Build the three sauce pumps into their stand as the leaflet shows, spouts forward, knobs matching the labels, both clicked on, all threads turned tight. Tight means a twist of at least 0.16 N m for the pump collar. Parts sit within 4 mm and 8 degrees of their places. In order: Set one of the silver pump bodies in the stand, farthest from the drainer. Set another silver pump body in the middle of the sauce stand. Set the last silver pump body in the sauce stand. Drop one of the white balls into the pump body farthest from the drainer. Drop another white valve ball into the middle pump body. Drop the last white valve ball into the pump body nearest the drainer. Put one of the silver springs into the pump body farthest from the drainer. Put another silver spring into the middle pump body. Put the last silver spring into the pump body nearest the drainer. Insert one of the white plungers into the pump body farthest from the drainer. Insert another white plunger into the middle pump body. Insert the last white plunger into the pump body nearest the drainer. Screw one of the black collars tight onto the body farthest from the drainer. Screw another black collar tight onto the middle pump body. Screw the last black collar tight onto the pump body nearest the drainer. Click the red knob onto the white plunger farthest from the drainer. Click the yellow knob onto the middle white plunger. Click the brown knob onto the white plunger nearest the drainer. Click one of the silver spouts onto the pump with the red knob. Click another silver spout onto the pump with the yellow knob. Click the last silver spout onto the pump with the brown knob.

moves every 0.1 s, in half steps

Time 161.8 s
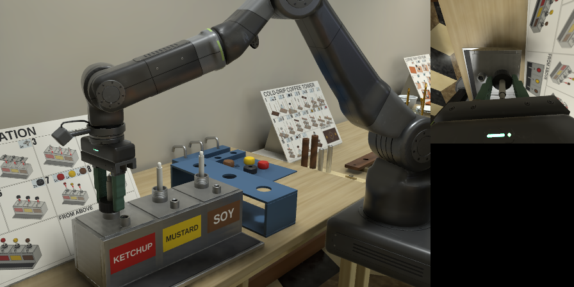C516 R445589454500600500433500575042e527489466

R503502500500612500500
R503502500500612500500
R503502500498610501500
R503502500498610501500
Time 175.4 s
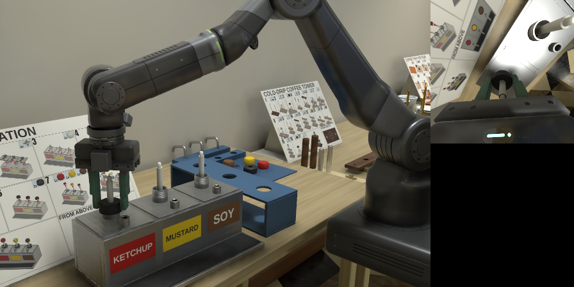C516 R445590454500600500599500486043e527489466

R503502500500508500500
hold
hold
R501498502
R501496502500504500511
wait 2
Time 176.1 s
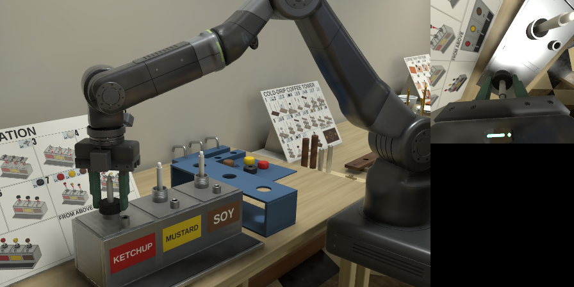C516 R445590454500600500599500484043e527489466

hold
hold
hold
hold
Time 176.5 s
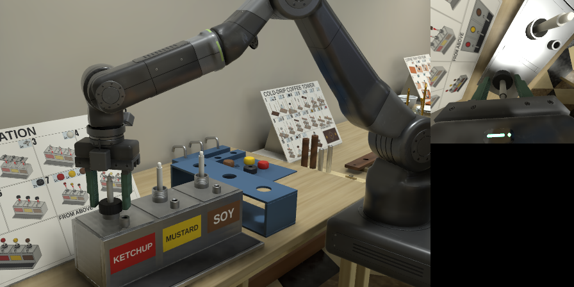C516 R445590455500600500598500482054e527489466

hold
R503478500
R504456505500496500500
R507438530500484500500
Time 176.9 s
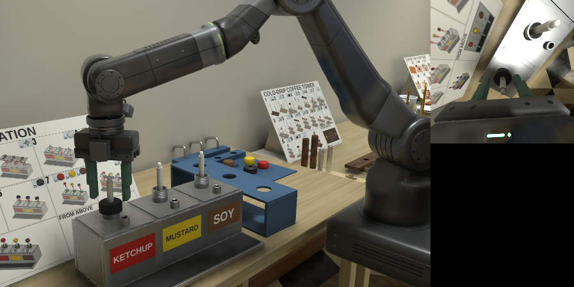C516 R445585455500600500599500483054e529487467

R512436562500470500500
R516450591500456500500
R523470606500448500506
R527484611500444500500
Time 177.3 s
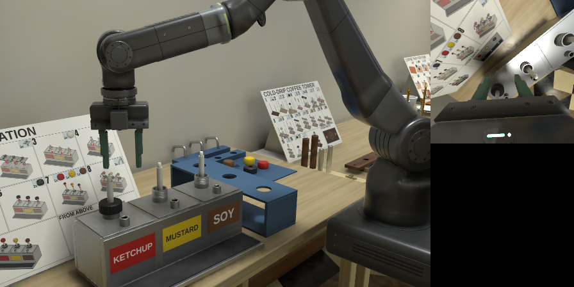C516 R449575475500600500598500518054e534480476

R528490612500442500500
R529496611500442500500
R534502610500442500500
R535504609501442502500
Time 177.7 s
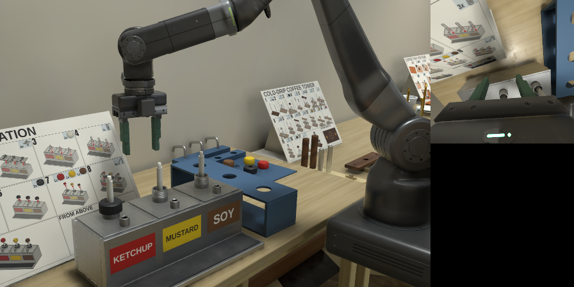C516 R455575499500600499582501558060e538476487

R538506609503442500500
R541508607503440500500
R544512604500440500500
R548514602500442500500
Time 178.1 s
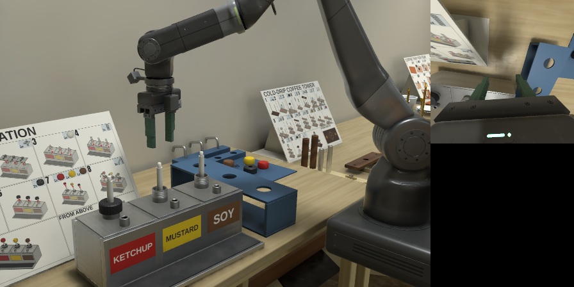C516 R464577522500600499549501587060e541474496

R549516604502442499500
R552516601503442500500
R554520600501442502500
R557522598500442500500
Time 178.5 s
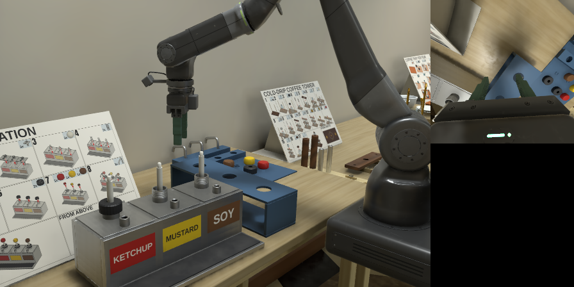C516 R475581544499600499508501600060e544473506

R558524596502442499500
R560528592502444499500
R562530591501444502500
R564534590501444502500
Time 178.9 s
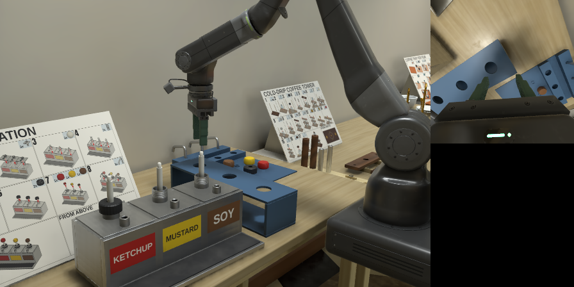C516 R487588564499600499467500594060e546474516

R564538587502446499500
R563544583502452499500
R562550578500460500500
R559562571501476502500
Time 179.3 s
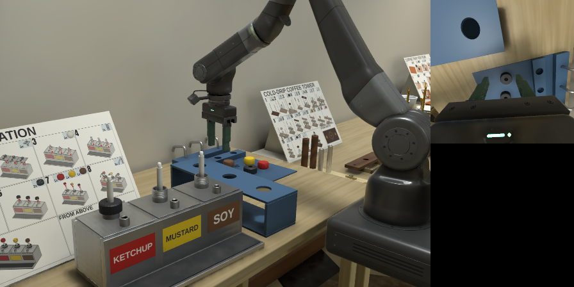C516 R501598582500600499438501579060e547478528

R553568560503490500500
R536560538502498499500
R518546517
R506524505
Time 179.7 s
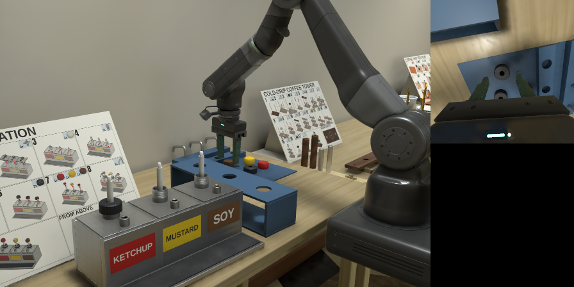C516 R507611589500600499437500578060e544484537

R503508500
hold
hold
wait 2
R499498498
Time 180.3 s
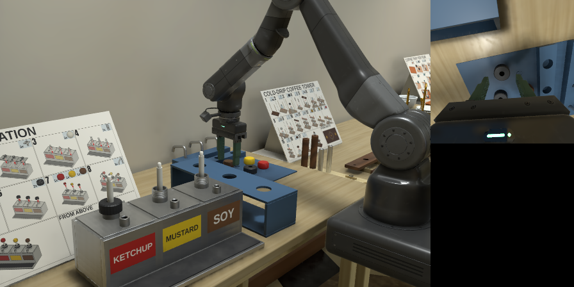C516 R507611589500600500437500578060e544484538

hold
R500498497
hold
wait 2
R502512499
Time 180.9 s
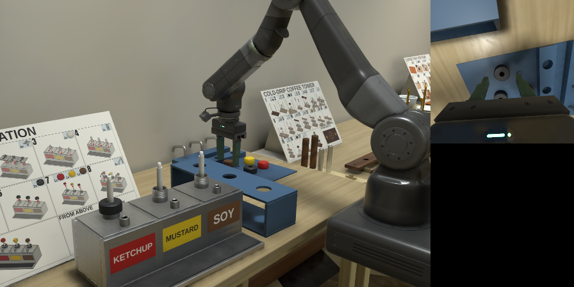C516 R507611589500600500437500578060e544484537

R502526499
R502538499
R503540500
R502534499
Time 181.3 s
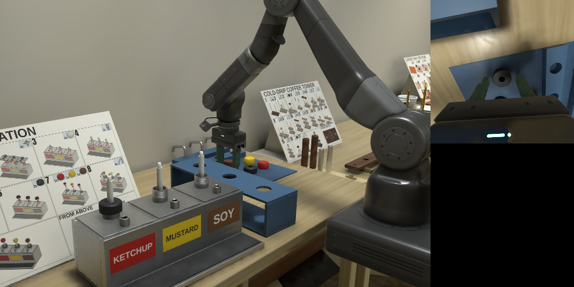C516 R507619589500600500437500578060e541488540

R502522499
R502510499
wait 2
R502498499500500500460
R502498499500500500460
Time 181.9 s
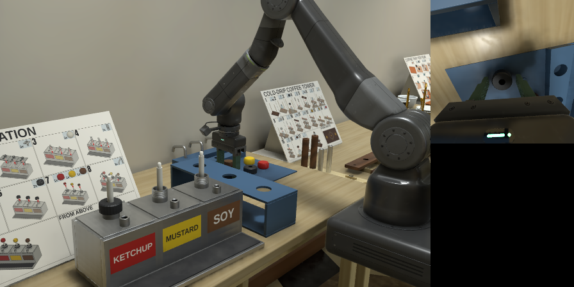C516 R507621589500600500437500578060e539490541

R500498500501500502460
hold
R502498499500500500460
R502498499500500500490
